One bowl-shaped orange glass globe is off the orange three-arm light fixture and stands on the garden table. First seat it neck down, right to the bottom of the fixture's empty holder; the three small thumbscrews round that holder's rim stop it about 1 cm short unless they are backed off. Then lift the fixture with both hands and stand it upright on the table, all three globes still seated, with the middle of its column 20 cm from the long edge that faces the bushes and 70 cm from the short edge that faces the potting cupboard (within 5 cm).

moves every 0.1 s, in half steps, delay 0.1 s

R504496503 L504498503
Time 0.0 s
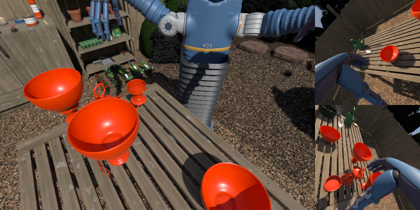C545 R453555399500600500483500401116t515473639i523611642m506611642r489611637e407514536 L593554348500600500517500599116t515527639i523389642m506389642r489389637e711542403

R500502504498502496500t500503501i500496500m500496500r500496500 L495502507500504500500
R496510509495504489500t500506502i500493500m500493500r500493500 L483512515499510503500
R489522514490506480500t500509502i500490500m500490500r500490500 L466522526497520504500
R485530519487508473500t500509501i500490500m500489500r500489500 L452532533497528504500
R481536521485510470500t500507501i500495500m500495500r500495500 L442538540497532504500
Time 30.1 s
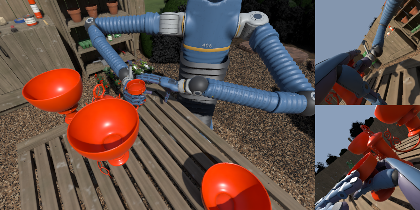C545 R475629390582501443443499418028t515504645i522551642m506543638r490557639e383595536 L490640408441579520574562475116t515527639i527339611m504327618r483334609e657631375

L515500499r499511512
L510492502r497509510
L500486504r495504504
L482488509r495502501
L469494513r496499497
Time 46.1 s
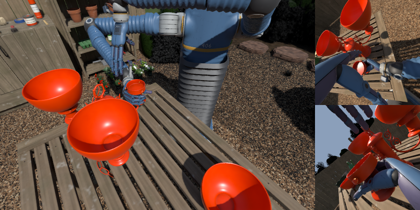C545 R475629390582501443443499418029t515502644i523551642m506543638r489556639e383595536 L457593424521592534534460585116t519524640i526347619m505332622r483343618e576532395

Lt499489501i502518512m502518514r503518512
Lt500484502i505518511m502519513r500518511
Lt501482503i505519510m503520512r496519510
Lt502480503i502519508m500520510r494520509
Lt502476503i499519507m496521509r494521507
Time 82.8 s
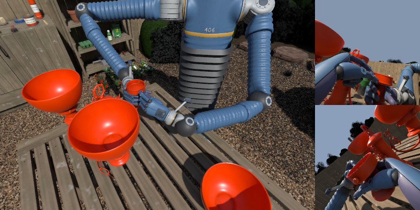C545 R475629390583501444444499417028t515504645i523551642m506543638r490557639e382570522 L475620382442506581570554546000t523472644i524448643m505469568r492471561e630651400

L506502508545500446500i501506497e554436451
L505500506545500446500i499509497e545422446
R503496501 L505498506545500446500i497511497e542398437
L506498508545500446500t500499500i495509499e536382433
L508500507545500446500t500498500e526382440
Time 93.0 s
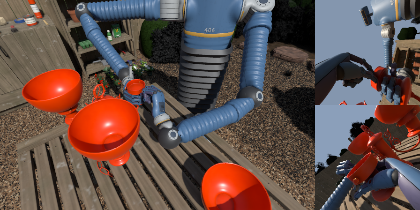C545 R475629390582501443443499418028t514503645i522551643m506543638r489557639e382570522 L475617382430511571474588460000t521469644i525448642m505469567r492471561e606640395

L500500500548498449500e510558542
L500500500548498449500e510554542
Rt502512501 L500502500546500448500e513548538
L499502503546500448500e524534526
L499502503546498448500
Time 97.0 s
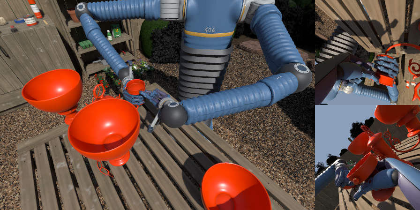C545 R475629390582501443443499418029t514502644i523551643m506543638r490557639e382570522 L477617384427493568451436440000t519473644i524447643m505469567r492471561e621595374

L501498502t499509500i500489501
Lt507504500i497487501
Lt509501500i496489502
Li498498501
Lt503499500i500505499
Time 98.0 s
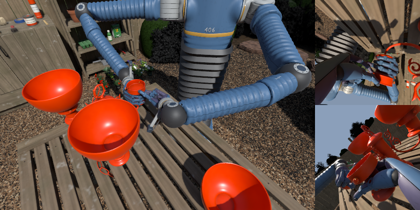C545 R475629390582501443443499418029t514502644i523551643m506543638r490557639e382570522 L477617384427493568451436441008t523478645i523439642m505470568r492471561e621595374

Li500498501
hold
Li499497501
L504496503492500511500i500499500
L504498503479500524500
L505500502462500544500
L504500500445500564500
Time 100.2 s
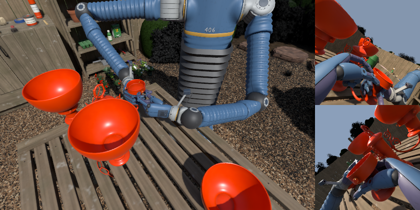C545 R475629390582501443443499418029t515503645i524551642m506543638r489557639e382570522 L476620382442506581577537552009t523478645i523439642m505470568r492471561e620665415

L500492500438502573500e423506525
L500490500439502571500e453474483
L502488499439502571500e469452455
Rt501512502i497489496 L503490501437500572500e476440443
L502488504435500575500e478426433
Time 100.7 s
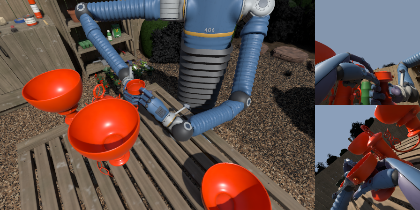C545 R475629390582501443443499418029t515503645i523551642m506543638r489557639e382570522 L475619381437512577533594512009t523478645i523439642m505470568r492471561e609660411

L503488505433500576500e479412426
L504490504431502577500e481398422
L506490504431502577500e479396428
L505492506431500577500e479404439
L506494508431500577500e480416452
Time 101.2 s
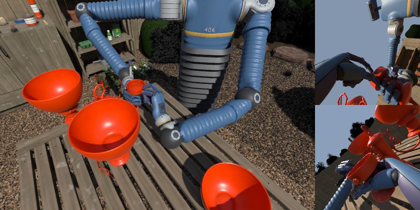C545 R475629390582501443443499418027t515504645i522551642m506543638r489556639e382570522 L475617382429509570467583455009t523478645i523439642m505470568r492471561e606637394

L508494507428500576500e481436467
L508496507430500575500e482460482
L505496506441502565500e487478491
Rt501511501r500496499 L505496506453502550500e492486493
L504496504472500530500
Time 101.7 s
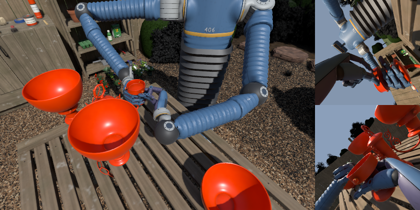C545 R475629390582501443443499418027t515504645i522551642m506543638r489556639e382571522 L476616383425501566434513426009t523478645i523439642m505470568r492471561e605628388

L503494501487500511500
L501496502496500502500
L501496502
hold
hold
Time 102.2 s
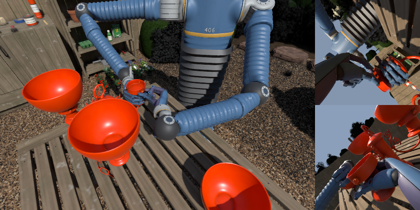C545 R475629390582501443443499418027t514504645i522551642m506543638r489556639e382570522 L476616383425500566434500425009t523478645i523439642m505470568r492471561e605627388

Lt500497500i500503500
Lt500494500i500509501
Li500509501
Li500509500
Li499509499
Li498511497
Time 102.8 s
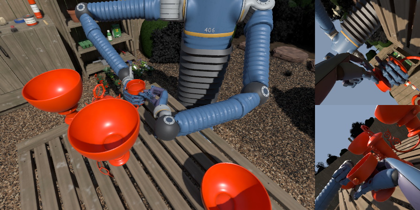C545 R475629390582501443443499418027t514504645i522551642m506543638r489556639e382571522 L476616383425500566434500425000t523473645i524447643m505470567r492471561e605627388

Lt500498500i497512496
Lt500495500i497513494
L501496502t500493499i497512494
Lt500491499i498510494
Lt500490499i498508495
Lt500490499i498507495
Li498509495
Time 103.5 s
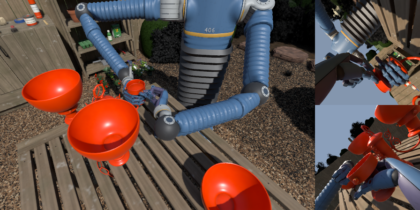C545 R475629390582501443443499418027t514504645i522551642m506543638r489556639e382571522 L476616383425500566434500425000t523471644i523450642m505469567r492471561e605627388

L503496501506500495500
L503494501514500484500
L500494500526500471500
L500494500536500460500e487502506
L499496498543500452500
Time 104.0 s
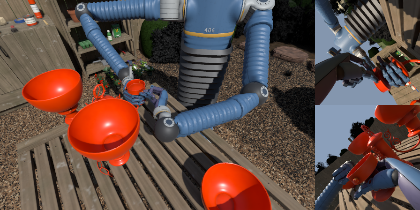C545 R475629390582501443443499418027t514504645i522551642m506543638r489556639e382570522 L476616383425503566435520426000t523470644i524449642m505469567r492471561e604629389

L497494499546500448500e496510506
L497496499547500447500
L499496498548500449500e498538523
L499496498547498450500e497552535
L497498499547498450500e500556536
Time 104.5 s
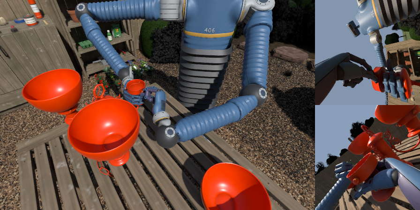C545 R475629390582501443443499418027t514504645i522551642m506543638r489556639e382571522 L475616382428509569455569444000t523470644i524449642m505469567r492471561e606633391

L498498501546500448500e500560540
L499500498547500447500e502562544
L499500498548498449500e506558544
L500502500548498449500e509558545
L500502500546500448500e516548537
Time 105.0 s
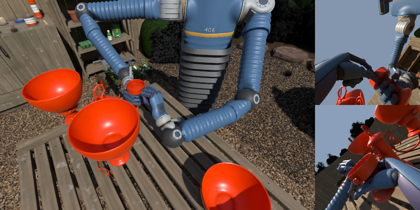C545 R475629390583501444444499417027t514504645i522551642m506543638r489556639e382570522 L475617382433512573501599484000t523470644i524449642m505469567r492471561e609651403

L500502500546500448500e522538527
L500502500546498448500t500503500i499503500e531526518
L501502502546498448500t500505500i498504500
L501504502546498448500t500506500i497506500
L500504504547500447500t500505500i497508499
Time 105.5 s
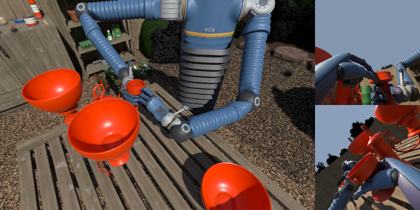C545 R475629390583501444444499417027t514504645i522551642m506543638r489556639e382570522 L475618381439511578546586524000t523472644i523449643m505470567r492471561e620656405

L503506505547500447500t500502500i497509497e555478472
L503506505546500448500t500499500i498510496
L504506507546498448500t500497500i500509495
L505504506545500446500i501507496e559430444
L506504508545500446500t500497500i502505497e547430450
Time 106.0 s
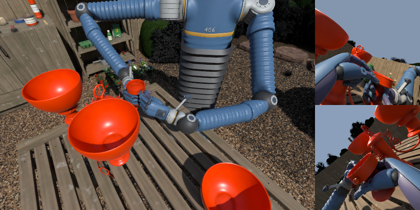C545 R475629390583501444444499417027t514504645i522551642m506543638r489556639e382570522 L475619382442504581576539552000t523474644i523451643m505470567r492471561e636645395

L506502508545502446500t500495500i501505496e539420449
L506498508545502446500t500494499i499505496
L506498508543502447500t500492499i497505496
L508498507543500447500t501492499i495506497
L507498505545500446500t502493499i495509498e506372450
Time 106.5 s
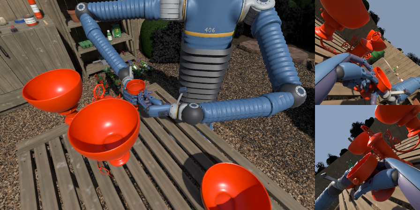C545 R475629390582501443443499418027t514504645i522551642m506543638r489556639e382570522 L476620383443497582581484556000t522471644i525450641m505469567r492471561e644624383

L506498504545500446500e493378459
L505498506545500446500
L505496506545502446500e477408476
L505494506545502446500e471428483
L505494506547502445500e470448488
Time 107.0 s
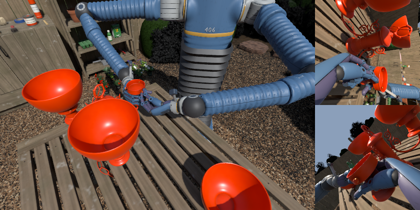C545 R475629390582501443443499418027t514504645i522551642m506543638r489556639e382570522 L477620384440490579557425534000t524471644i522450643m505469567r492471561e644591373

L505494506545502446500e464458491
L504492504545502446500e460480496
L503492505545502446500e457498499
L503492505546500448500e455506500
L503492505546500448500e454516503
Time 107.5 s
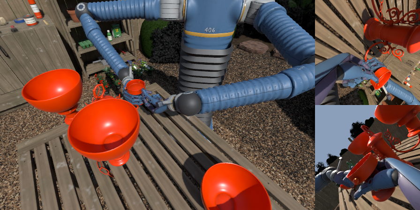C545 R475629390582501443443499418027t514504645i522551642m506543638r489556639e382570522 L478619384435488575518402500000t524471644i522450643m505469567r492471561e638586371

L503490505547502447500e449530505
L502490504547502447500e446546509
L500492504546502448500e445550512
L500492504547500450500e446550513
L500492504542500454500e452532511
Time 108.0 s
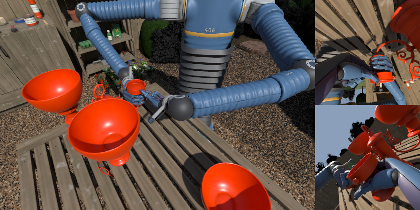C545 R475629390582501443443499417027t514504645i522551642m506543638r489556639e382570522 L478617384429490570472413460000t524471644i522450643m505469567r492471561e628592373

L501494502534502465500
L502494504522502478500
hold
hold
hold
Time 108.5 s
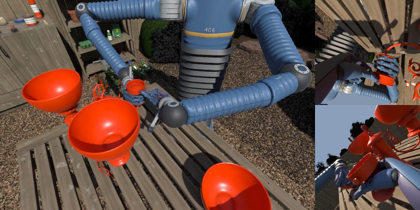C545 R475629390583501443444499417027t514504645i522551642m506543638r489556639e382570522 L478617384427493568451437440000t524471644i522450643m505469567r492471561e621596374

Lt498512501i498491500
Lt497519500i497491500
Lt497524499i497491499
L501496502t499507500i500491500
Lt501493500i503496500
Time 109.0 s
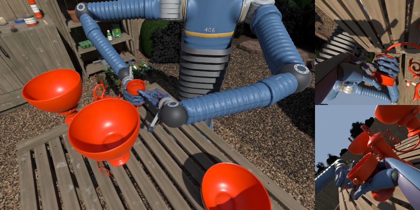C545 R475629390583501444444499417027t514504645i522551642m506543638r489556639e382570522 L477617384427493568451436440020t521491644i519442642m505469567r492471561e621596374

Lt502487500i504498500
Lt502490500
hold
Lt500499500
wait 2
L503498501487500515500
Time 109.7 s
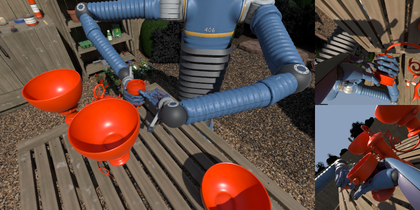C545 R475629390582501443443499418027t514504645i522551642m506543638r489556639e382570522 L477617384427492568451436440009t523478645i523438642m505469567r492471561e621596374

L502500499471500532500
L504502500453500553500
L504502500440500568500e548526503
L504504500433500576500
L502504499431500577500
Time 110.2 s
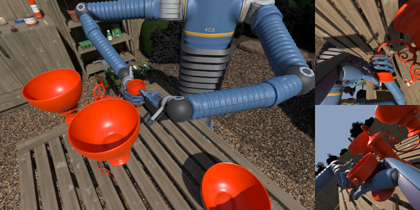C545 R475629390582501443443499418027t514504645i522551642m506543638r489556639e382571522 L478618384432488572485406470009t523478645i523438642m505469567r492471561e631602374

L501502497432498579500e547562519
L499504498432498579500
L499504498434498578500
L497502499434498578500
L498500496434498578500e506614553
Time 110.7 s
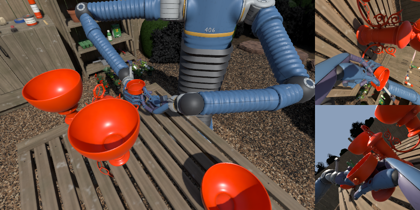C545 R475629390582501443443499418027t514504645i522551642m506543638r489556639e382570522 L477619384439490579545414524009t523478645i523438642m505469567r492471561e641616380

L498500496433498576500
L496498497435498575500
L496496497438500573500
L496496500440500572500
L496496497440500572500
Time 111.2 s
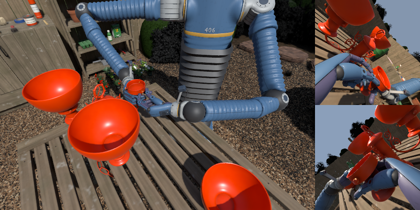C545 R475629390582501443443499418027t514504645i522551642m506543638r489556639e382571522 L477620382443501582582494557009t523478645i523438642m505469567r492471561e633654402

L497494499440500572500e395590599
L497492499438502573500
L498492501438502573500e403530555
L501492502440502572500e436494510
L503488501439500571500e463466471
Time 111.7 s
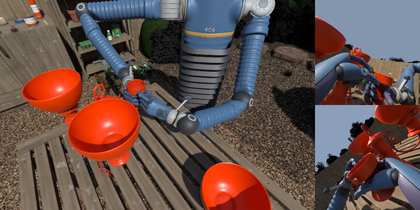C545 R475629390582501443443499418027t514504645i522551642m506543638r489556639e382570522 L475620382440509580560571537009t523478645i523438642m505469567r492471561e611667418

L503488501437500572500e472448449
L501490502436502574500e475434436
L502490504435502575500e478420428
L504488503433500576500e481406422
L504488504431500577500e484396423
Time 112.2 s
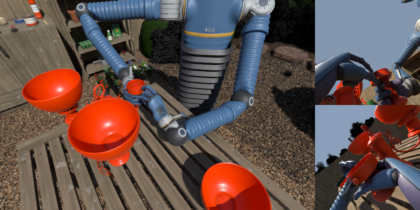C545 R475629390582501443443499418027t514504645i522551642m506543638r489556639e382570522 L475618382433512573501599485009t523478645i523438642m505469567r492471561e607650402

L507490505429500578500e479398432
L507492505429500578500e479408445
L508494507430502575500e479424459
L506496508430502575500e480448474
L506496508434500573500e486468485
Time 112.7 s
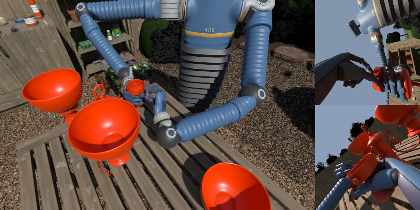C545 R475629390582501443443499418027t514504645i522551642m506543638r489556639e382570522 L476616382426506567445551434009t523478645i523438642m505469567r492471561e605630390

L505496506445500559500e492482493
L506496504461500542500e496488496
L504496503479500521500
hold
hold
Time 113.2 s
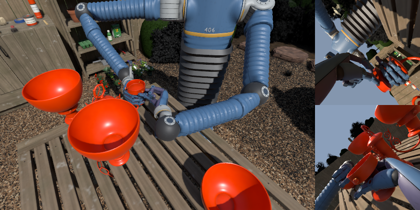C545 R475629390582501443443499418027t514504645i522551642m506543638r489556639e382570522 L476616383425500566434500425009t523478645i523438642m505469567r492471561e605628388

hold
Lt500494500i501509501
hold
Li500510500
Li499506499
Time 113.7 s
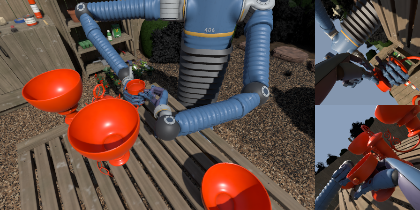C545 R475629390582501443443499418027t514504645i522551642m506543638r489556639e382570522 L476616383425500566434501425001t523473645i524446643m505469567r492471561e605628388

Lt500496499
Lt499494499i499505499
Lt499492499i499507498
Lt499493499i499509497
Li499511496
Lt500495500i498512495
Li497513493
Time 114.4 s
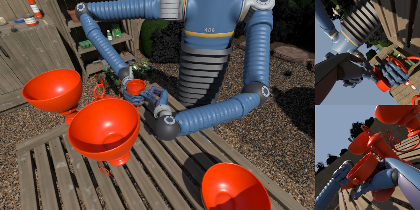C545 R475629390582501443443499418027t514504645i522551642m506543638r489556639e382570522 L476616383425500566434501425000t522471644i524449643m505469567r492471561e605628388

hold
hold
L500496500509500491500
L500496500521500479500
L499496498531500464500
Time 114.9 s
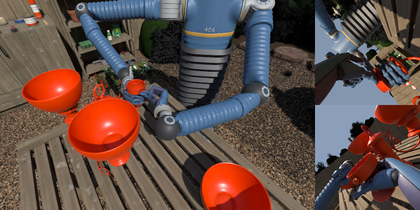C545 R475629390582501443443499418027t514504645i522551642m506543638r489556639e382570522 L476616383425501566434507425000t522472644i525451642m505469567r492471561e605628389

L497496499541500453500e487504506
L497496499546500448500
L498496496547500447500t503499500i497499501
L496498497548500449500t504498500
L497498499547500450500t505497500i497500501e498542523
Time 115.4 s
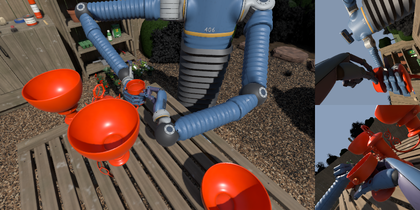C545 R475629390582501443443499418027t514504645i522551642m506543638r489556639e382570522 L476616382427508568449560438000t522472644i523450643m505469567r492471561e605632391

L497498499547498450500i497503500e499556534
L497498499546498448500t501497500i499505498e502560539
L496498500546498448500t498499500i500508497e500562545
L496502502548500449500t495500500i501509495e504560543
L498502501548498449500t492499500i500510495e506558544
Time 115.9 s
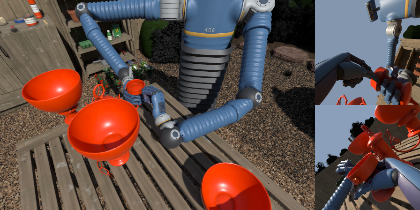C545 R475629390583501443444499417027t514504645i522551642m506543638r489556639e382570522 L475617382431512572483593467000t526471644i522449643m505469567r492471561e607644398

L498502501546498448500t491499500i500510495e509556545
L500504500546498448500i499510495
L500506500546498448500t497497500i498509495e528534524
L502506499546498448500t504496500i495509496
R505498502501500497500 L502506499546498448500
